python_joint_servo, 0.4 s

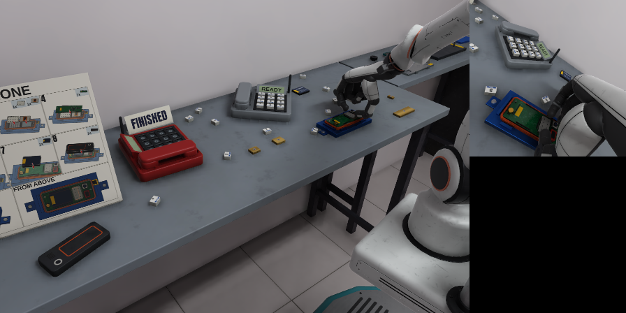R joints 43 -8 132 35 38 -76, 455 -229 31, 2 6 -100, 99 -17 1, 14, tips 24 42 155, 25 91 157, 9 62 104, -14 56 93, -31 56 82. Torso joints 385. Base. Camera -55 822 616, 57 -59 -56, -71 -71 2
arm.servo_j([0.758, -0.135, 2.310, 0.613, 0.655, -1.327])
arm.gripper.move(0.014)
arm.move_thumb(0.024, 0.042, 0.155)
arm.move_index(0.025, 0.091, 0.157)
arm.move_middle(0.009, 0.062, 0.104)
arm.move_ring(-0.014, 0.056, 0.093)
arm.move_little(-0.031, 0.056, 0.082)
torso.move(0.385)
base.move(0.000, 0.000, 0.000)

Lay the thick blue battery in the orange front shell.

arm.servo_j([0.750, -0.140, 2.286, 0.572, 0.675, -1.287])
arm.move_thumb(0.024, 0.039, 0.154)
arm.move_index(0.024, 0.093, 0.156)
arm.move_middle(0.009, 0.062, 0.106)
arm.move_ring(-0.014, 0.057, 0.094)
arm.move_little(-0.030, 0.056, 0.084)
